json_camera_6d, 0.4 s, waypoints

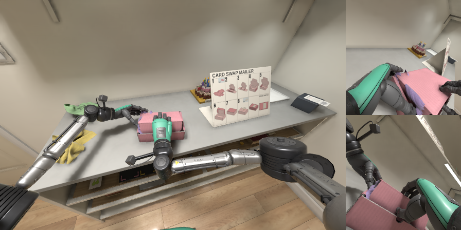R -67 46 537, -9 -5 99, -5 -100 -5, 36, tips 15 21 124, 21 72 125, 4 73 125, -12 72 122, -27 69 109. L -161 14 609, 84 49 23, -16 63 -76, 96, tips 15 13 122, 21 -106 124, 4 -106 125, -13 -107 122, -28 -104 102. Base. Head -6 33. Camera 493, 1 -75 -66
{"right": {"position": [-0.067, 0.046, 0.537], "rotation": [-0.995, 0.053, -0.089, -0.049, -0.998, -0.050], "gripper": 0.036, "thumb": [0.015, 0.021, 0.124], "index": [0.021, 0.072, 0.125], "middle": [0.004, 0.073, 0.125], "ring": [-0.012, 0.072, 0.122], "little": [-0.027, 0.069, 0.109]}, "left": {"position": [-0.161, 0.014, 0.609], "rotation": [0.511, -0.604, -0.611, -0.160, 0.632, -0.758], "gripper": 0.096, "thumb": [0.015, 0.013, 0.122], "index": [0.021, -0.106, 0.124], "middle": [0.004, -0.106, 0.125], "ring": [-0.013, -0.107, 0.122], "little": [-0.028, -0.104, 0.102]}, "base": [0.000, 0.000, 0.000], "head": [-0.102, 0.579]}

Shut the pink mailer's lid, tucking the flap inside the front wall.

{"right": {"position": [-0.066, 0.052, 0.531], "rotation": [-0.995, 0.055, -0.085, -0.076, -0.960, 0.270], "gripper": 0.034, "thumb": [0.014, 0.022, 0.124], "index": [0.021, 0.071, 0.125], "middle": [0.004, 0.072, 0.126], "ring": [-0.013, 0.071, 0.122], "little": [-0.028, 0.070, 0.109]}, "left": {"position": [-0.161, 0.018, 0.612], "rotation": [0.513, -0.594, -0.620, -0.164, 0.641, -0.750], "gripper": 0.088, "thumb": [0.007, 0.007, 0.122], "index": [0.020, -0.105, 0.124], "middle": [0.006, -0.096, 0.127], "ring": [-0.013, -0.107, 0.122], "little": [-0.028, -0.104, 0.102]}, "base": [0.000, 0.000, 0.000], "head": [-0.099, 0.579]}
